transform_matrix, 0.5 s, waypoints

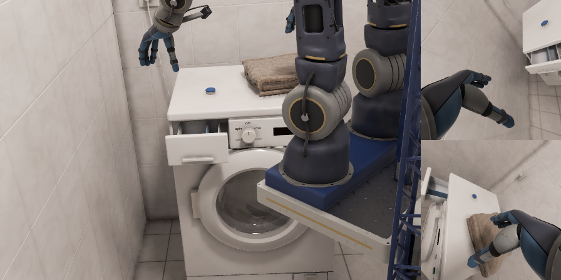R 569 -291 1091, 0 0 -100, 100 0 0, 81, tips 13 -10 103, 18 89 104, 3 89 105, -11 90 102. L 599 222 1124, 0 0 -100, -100 0 0, 81, tips 13 10 103, 18 -89 104, 3 -89 105, -11 -90 102. Camera -357 924 1500, 67 -59 -45, -68 -73 -7
right matrix: 0.000 1.000 -0.002 0.569 1.000 0.000 0.000 -0.291 0.000 -0.002 -1.000 1.091; gripper: 0.081; thumb: 0.013 -0.010 0.103; index: 0.018 0.089 0.104; middle: 0.003 0.089 0.105; ring: -0.011 0.090 0.102
left matrix: 0.001 -1.000 -0.001 0.599 -1.000 -0.001 0.000 0.222 0.000 0.001 -1.000 1.124; gripper: 0.081; thumb: 0.013 0.010 0.103; index: 0.018 -0.089 0.104; middle: 0.003 -0.089 0.105; ring: -0.011 -0.090 0.102

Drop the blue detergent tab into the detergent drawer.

right matrix: -0.001 1.000 -0.001 0.631 1.000 0.001 0.000 -0.269 0.000 -0.001 -1.000 1.061; gripper: 0.077; thumb: 0.013 -0.004 0.104; index: 0.018 0.083 0.106; middle: 0.003 0.083 0.105; ring: -0.011 0.083 0.102
